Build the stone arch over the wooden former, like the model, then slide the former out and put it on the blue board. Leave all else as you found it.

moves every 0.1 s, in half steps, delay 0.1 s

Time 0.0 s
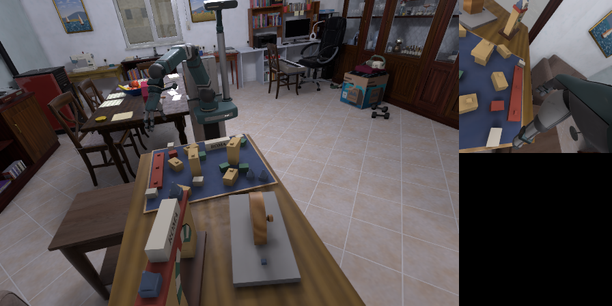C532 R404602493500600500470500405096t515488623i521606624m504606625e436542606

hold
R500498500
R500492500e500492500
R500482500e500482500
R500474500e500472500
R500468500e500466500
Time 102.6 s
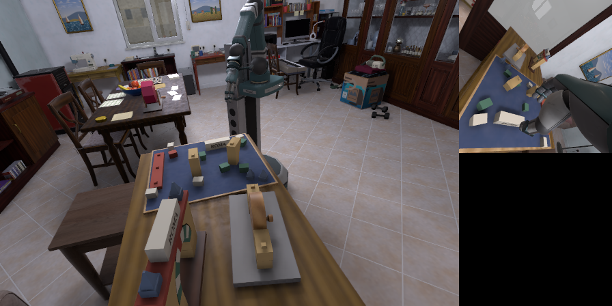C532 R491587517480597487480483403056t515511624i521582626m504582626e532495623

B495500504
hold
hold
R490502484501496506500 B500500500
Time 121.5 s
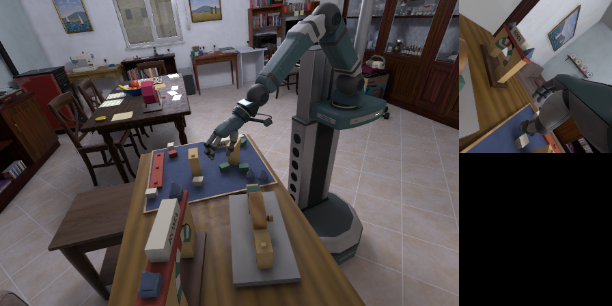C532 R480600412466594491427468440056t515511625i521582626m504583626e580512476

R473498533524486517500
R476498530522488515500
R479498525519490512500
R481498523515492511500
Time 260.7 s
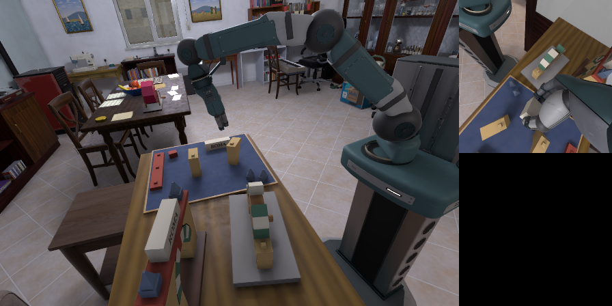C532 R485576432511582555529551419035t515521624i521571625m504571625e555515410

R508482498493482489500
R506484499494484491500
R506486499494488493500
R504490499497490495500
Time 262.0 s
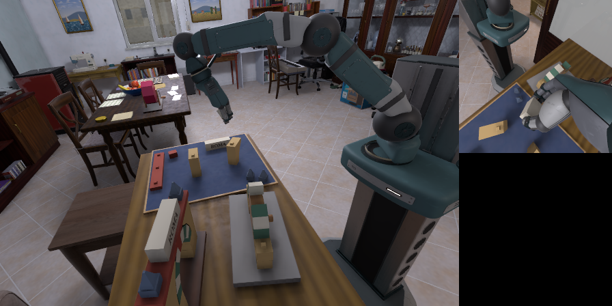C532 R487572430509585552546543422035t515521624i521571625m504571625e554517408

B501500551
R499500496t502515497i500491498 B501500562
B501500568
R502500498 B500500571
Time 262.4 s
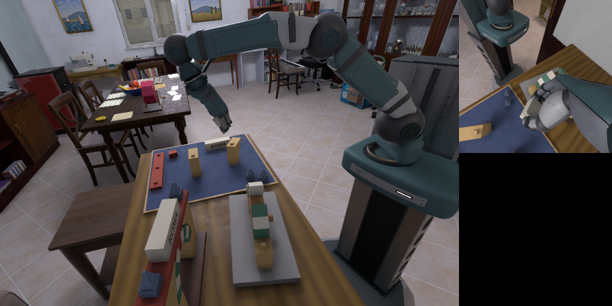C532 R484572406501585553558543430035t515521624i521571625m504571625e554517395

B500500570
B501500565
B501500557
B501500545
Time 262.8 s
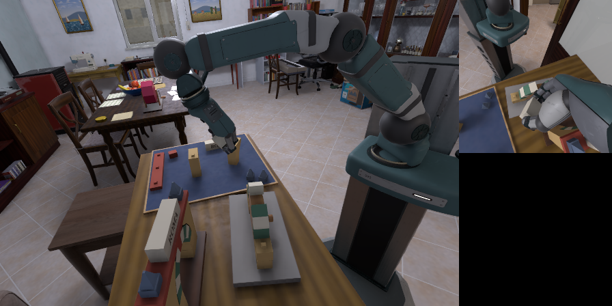C532 R487572377490585552571543444035t515521624i521571625m504571625e557517381

B500500532
R499498504 B500500516
R497500505
hold
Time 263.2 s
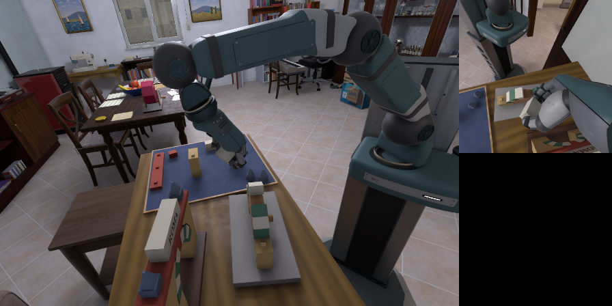C532 R490571365486585551575543450035t515521624i521571625m504571625e559517376

R500500502
hold
hold
hold
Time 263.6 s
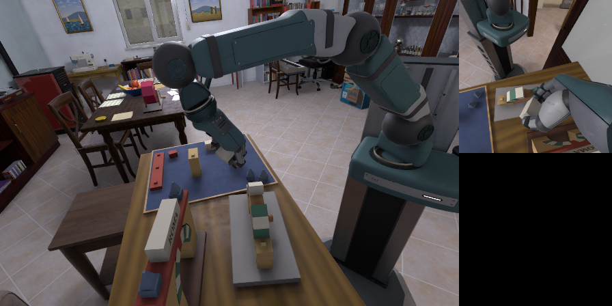C532 R490572366486585551575543449035t515521624i521571625m504571625e559517377

R506504499499494496500
R513510497497488493500
R517516496496482489500
R520518494495478487500
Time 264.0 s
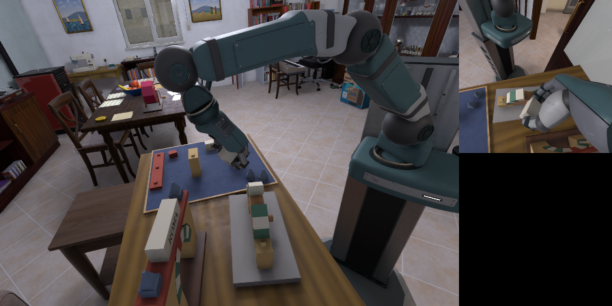C532 R492574365486587548581538455035t515521624i521571625m504571625e559516376

R522522493493474484500
R526524493492470482500
R528524494492470480500
R528524494492472480500
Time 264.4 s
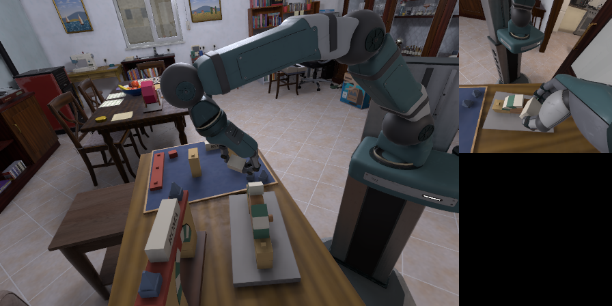C532 R497578364488590541592526470035t515521624i521571625m504571625e560516375

R528526494490472479500
R528526492490472481500
R526526493490474481500
R524530495492476482500
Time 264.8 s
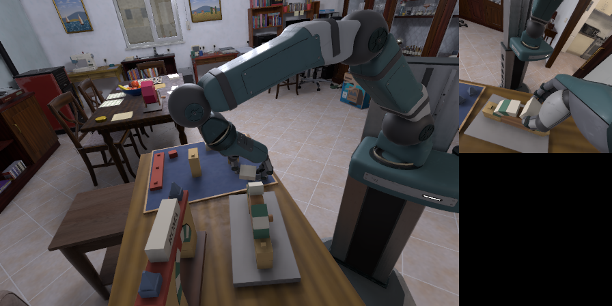C532 R503584362493594532599511489035t515521624i521571625m504571625e560516374

R520540494491480484500
R517548496492484488500
R511552496495492493500
R503550497
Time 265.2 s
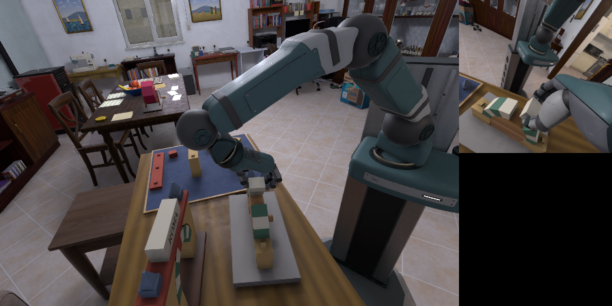C532 R508594360499596526600500502035t515521624i521571625m504571625e560518372

R499542496500500498500
R501532496500500500500
R500516498
hold
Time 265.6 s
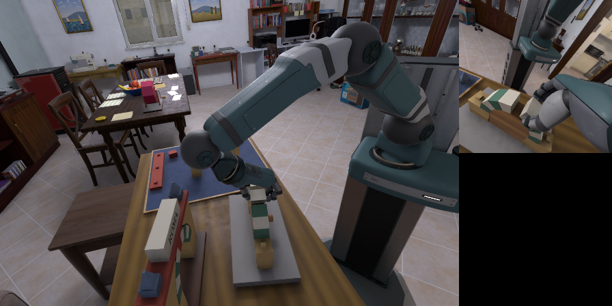C532 R508602359500596527600499503035t515521624i521571625m504571625e557521371

Rt503515497m499494499
hold
R500500500
R500506500
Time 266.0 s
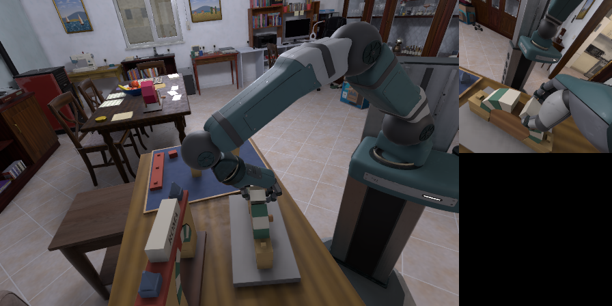C532 R508602359500596527600500503035t517521624i521571625m503570626e557521371

R500512498
R500512498
R500510498t500515497m501496498
R500506500500500500500
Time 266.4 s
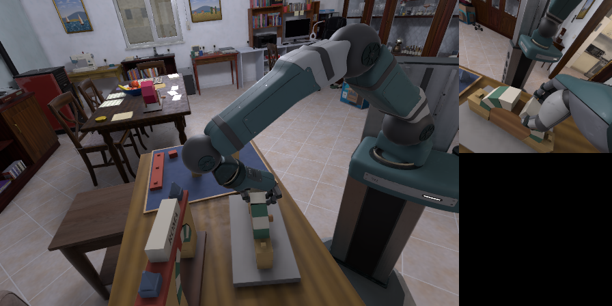C532 R508605359500596527600500503035t517521624i521571625m503570626e556522370

hold
hold
Rt500511498i500493499m500496499
Rt500504500i500498500m500499500
Rt500499500i500501500m500501500
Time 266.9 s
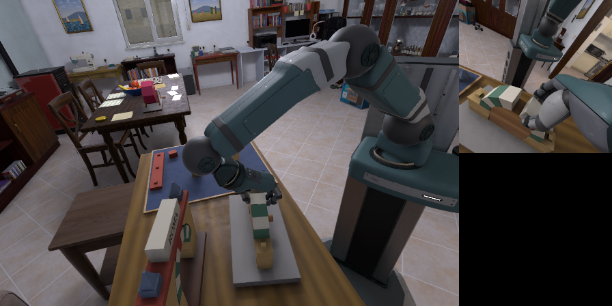C532 R508605359500596527600500503035t516521624i521571625m504571625e556522370

Rt500497500i500503500m500503500
Rt500495500i500505500m500505500
Rt500490500i500511500m500511500
Rt499493500i500509500m500509500
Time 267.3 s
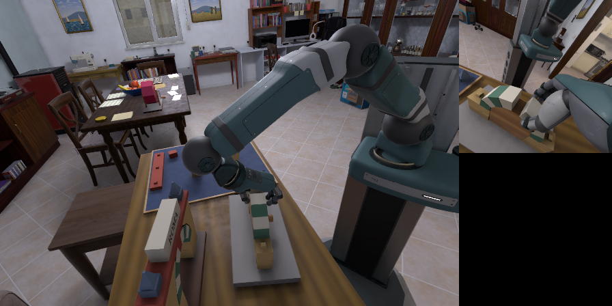C532 R508605359500596527600500503047t516515625i521577626m504577626e556522370

Ri500505500
hold
Rt499500500
R500498500
R500484500
R500466500
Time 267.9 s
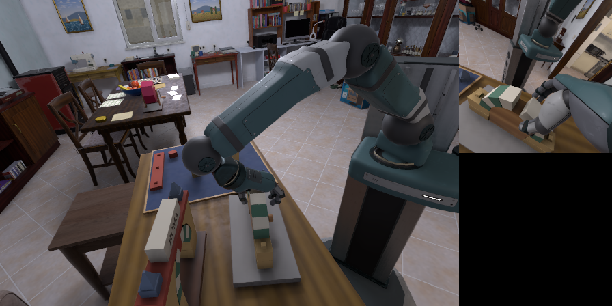C532 R508605359500596527600500503056t515511625i521582626m504583625e556522370

R497448503502502502500
R492436508503508505500
R482440517506516510500
R474452525509524514500
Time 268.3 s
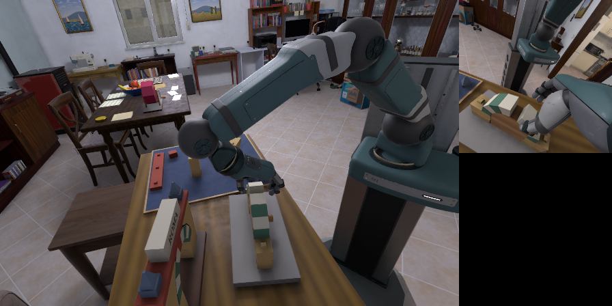C532 R506593360498596528600502499056t515511625i521582626m504583625e559518373

R469466530511530517500
R468476532511530517500
R468484532511530517500
R471488531511532517500
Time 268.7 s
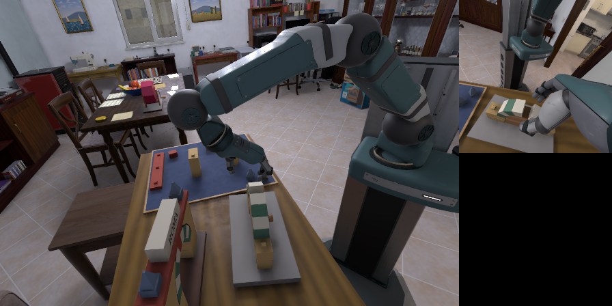C532 R499586368494593536596515478056t515511625i521582626m504583625e558518377

R473490531511532517500
R472490533509530516500
R470490532509530516500
R472490533509532514500
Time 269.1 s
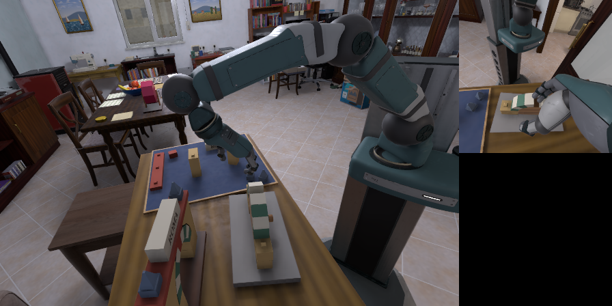C532 R493583375492589545586529458056t515511625i521582626m504583625e557518381

R474488533509532514500
R474488533509532516500
R474488535507532516500
R474490535507532514500
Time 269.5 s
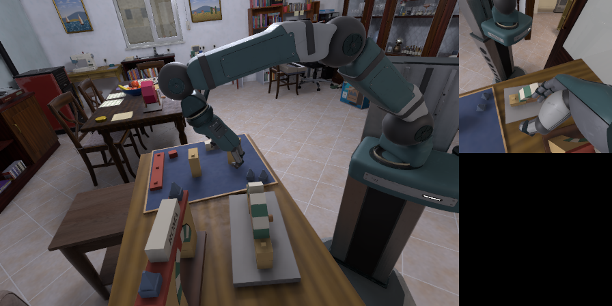C532 R488581382494586551571539442056t515511625i521582626m504583625e556518384

R476490536507532514500
R476490536507534514500
R476488536507534514500
R476488536505532513500
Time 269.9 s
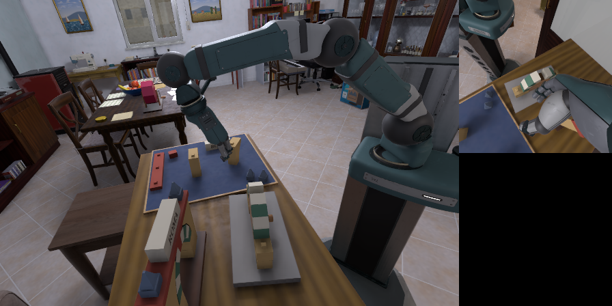C532 R482578391499582557550549429056t515511625i521582626m504583625e554519388

R478488536505532513500
R477488538505534513500
R477488538505534513500
R479490538503532513500
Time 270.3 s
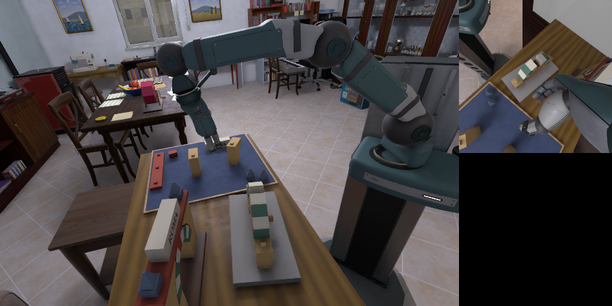C532 R478576399506580560526556422056t515511625i521582626m504583625e553521392

R480490537503530513500
R482490535503530513500
R483490533502528511500
R485490530502524509500
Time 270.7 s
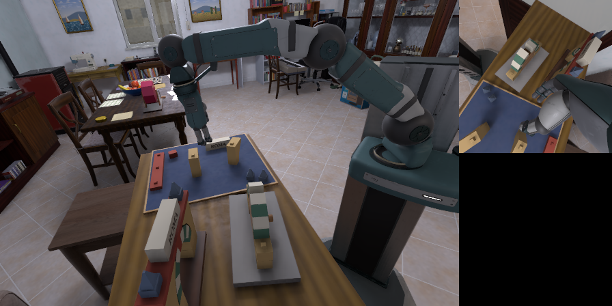C532 R473573409513579560498560420056t515511625i521582626m504583625e551522397

R489494524502520509500
R491494521501516506500
R492494517501514506500
R493496515501512504500
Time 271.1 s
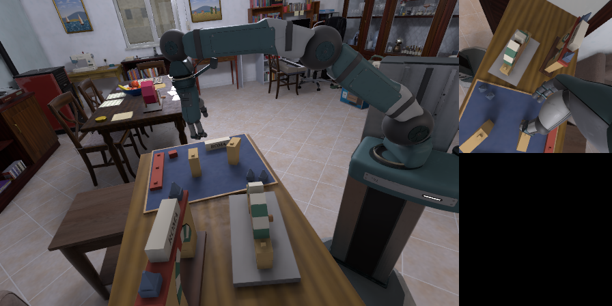C532 R471572414518579558484561422056t515511625i521582626m504583625e551523399

hold
R500500502
hold
hold
B499500502
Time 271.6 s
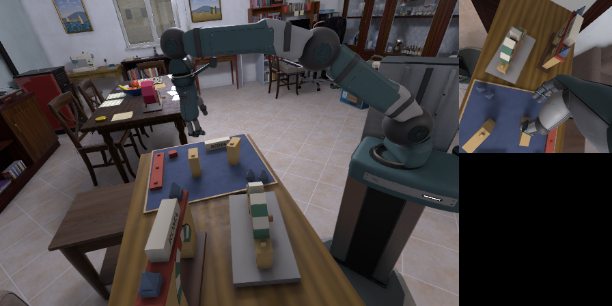C532 R470571415519579558480561423056t515511625i521582626m504583625e551524400

B498500508
B495500516
B492500525
B490500534
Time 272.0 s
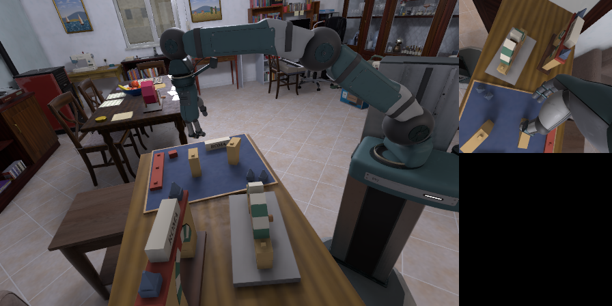C532 R471572411517579558482561423056t515511625i521582626m504583625e552524398

R501500498 B488500542
B485499549
B483499555
B482499561
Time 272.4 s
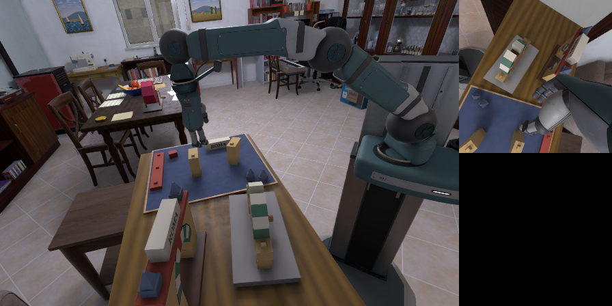C532 R474572397511579560491561421056t515511625i521582626m504583625e556524394

B480499566
R499500497 B478498572
B477498576
B476498578
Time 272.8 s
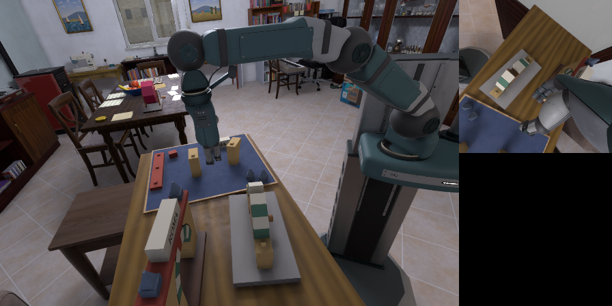C532 R483572374499579561507561421056t515511625i521582626m504583625e564524387

B475498579
B475498581
B475498581
B476498581
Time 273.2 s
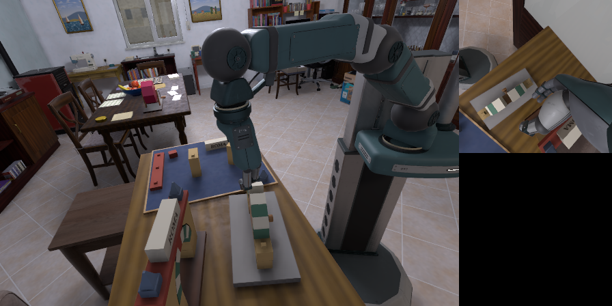C532 R501572350484579558526561425056t515511625i521582626m504583625e576524382

B476498579
B476498577
B477498574
B479498570
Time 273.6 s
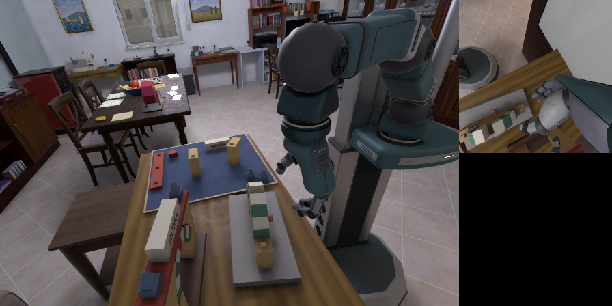C532 R524572330470579553543561433056t515511625i521582626m504583625e589524379

R500500500 B480498565
B482498558
B484499552
R498500501 B486499545
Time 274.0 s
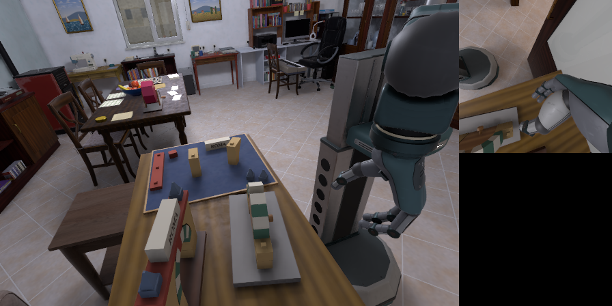C532 R549571318459580545557561444056t515511625i521582626m504583625e602524380

B488499540
B491499532
B493499523
B496499515
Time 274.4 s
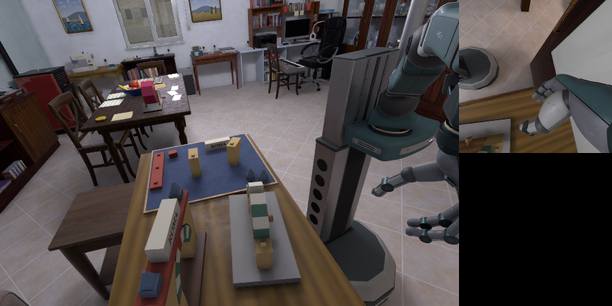C532 R560571314455580541562561451056t515511625i521582626m504583625e607524381

R496500501 B498499507
hold
hold
hold
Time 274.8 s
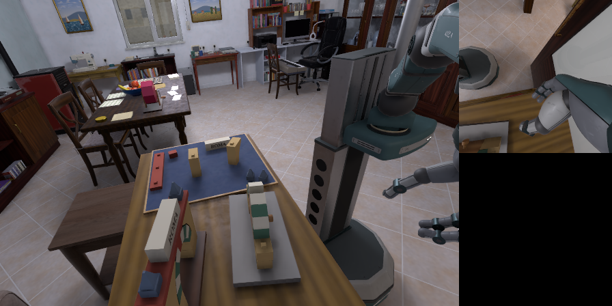C532 R563571313454579539564561452056t515511625i521582626m504583625e608524382

hold
B498500499
B493500498
B485500495
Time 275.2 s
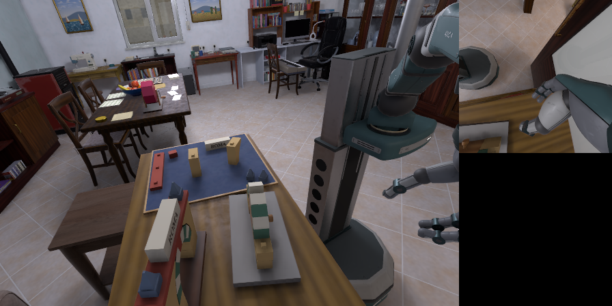C532 R563572314454579539564561452056t515511625i521582626m504583625e607524383

B476500491
B468501486
B460501482
B454501482
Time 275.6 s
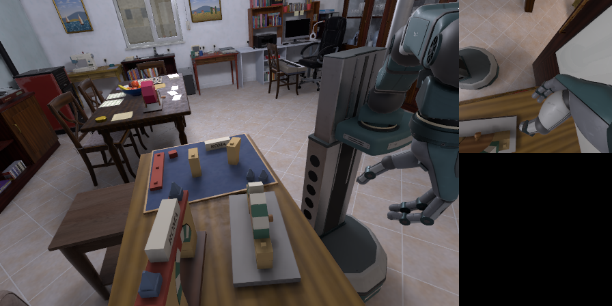C532 R555571325455579540563561451056t515511625i521582626m504583625e602524391

B447501481
R498500502 B442502479
B437502478
B434502479
